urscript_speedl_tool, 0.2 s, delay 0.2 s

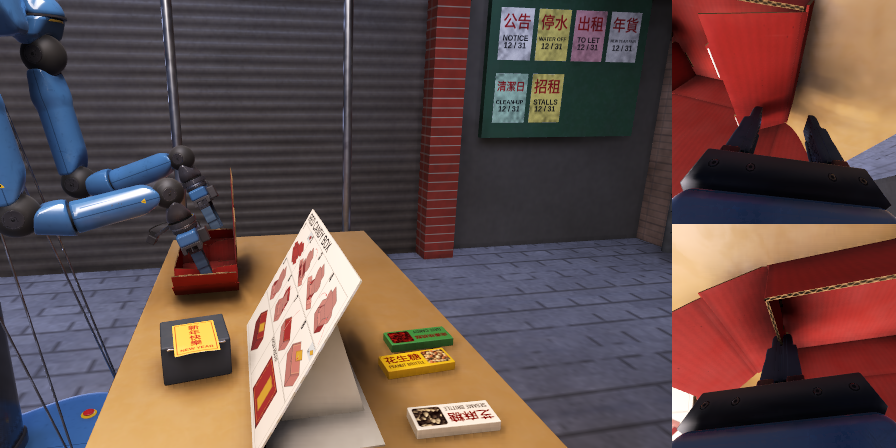R -333 444 1179, 34 94 6, -23 2 97, 2. L -362 385 1422, 43 90 -8, -15 16 98, 59. Base. Camera 502, 0 26 97, 100 -1 0

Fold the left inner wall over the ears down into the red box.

speedl(in_tool([0.000, 0.000, 0.000, 0.00, 0.00, 0.00]), a=5) # right
rq_move(255) # right
speedl(in_tool([0.021, 0.006, 0.054, 0.26, 0.00, -0.02]), a=5) # left
rq_move(141) # left
set_base([0.000, 0.000, 0.00])
